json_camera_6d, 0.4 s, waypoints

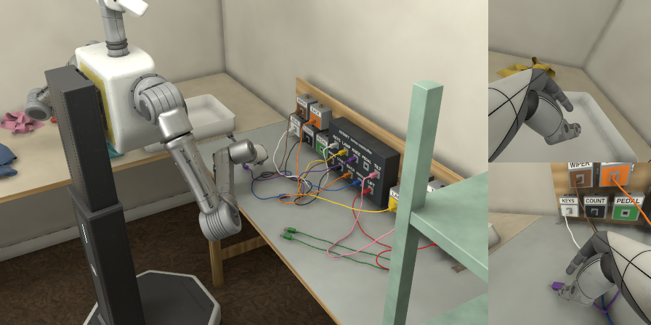R 17 -7 2069, -31 38 87, 85 -30 44, 12, tips 15 31 134, 16 71 136, 7 47 80, -11 43 71. L -323 -283 2305, 84 26 47, 31 48 -82, 13, tips 15 -30 134, 16 -71 135, 7 -47 80, -11 -43 71. Base. Camera 1916, -4 -86 -52
{"right": {"position": [0.017, -0.007, 2.069], "rotation": [-0.433, -0.871, 0.232, 0.847, -0.305, 0.435], "gripper": 0.012, "thumb": [0.015, 0.031, 0.134], "index": [0.016, 0.071, 0.136], "middle": [0.007, 0.047, 0.080], "ring": [-0.011, 0.043, 0.071]}, "left": {"position": [-0.323, -0.283, 2.305], "rotation": [0.443, -0.836, -0.323, 0.309, 0.481, -0.821], "gripper": 0.013, "thumb": [0.015, -0.030, 0.134], "index": [0.016, -0.071, 0.135], "middle": [0.007, -0.047, 0.080], "ring": [-0.011, -0.043, 0.071]}, "base": [0.000, 0.000, 0.000]}

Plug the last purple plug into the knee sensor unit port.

{"right": {"position": [0.011, 0.016, 2.101], "rotation": [-0.434, -0.872, 0.228, 0.846, -0.308, 0.436], "gripper": 0.012, "thumb": [0.015, 0.031, 0.134], "index": [0.016, 0.071, 0.135], "middle": [0.007, 0.047, 0.079], "ring": [-0.011, 0.044, 0.071]}, "left": {"position": [-0.323, -0.283, 2.306], "rotation": [0.443, -0.836, -0.324, 0.309, 0.481, -0.821], "gripper": 0.013, "thumb": [0.016, -0.030, 0.134], "index": [0.017, -0.071, 0.135], "middle": [0.006, -0.047, 0.080], "ring": [-0.011, -0.043, 0.071]}, "base": [0.000, 0.000, 0.000]}
